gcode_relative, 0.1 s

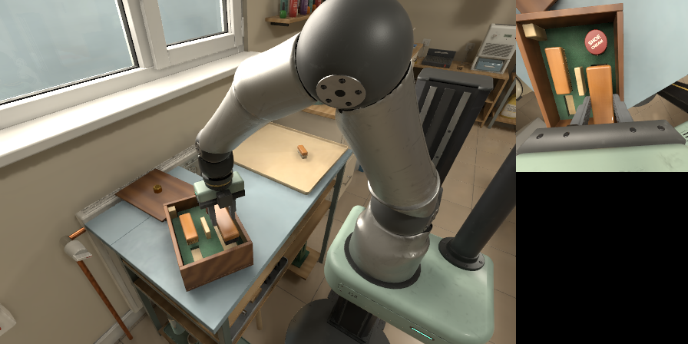R 168 -369 116, -1 -2 -100, -86 50 0, 39. Base. Camera 515 -13 625, -66 -46 -60, -57 82 -1

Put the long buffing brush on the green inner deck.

G91 G1 X0.2 Y0.1 Z-8.6 A-0.3 B0.2 C0.0 S28.9
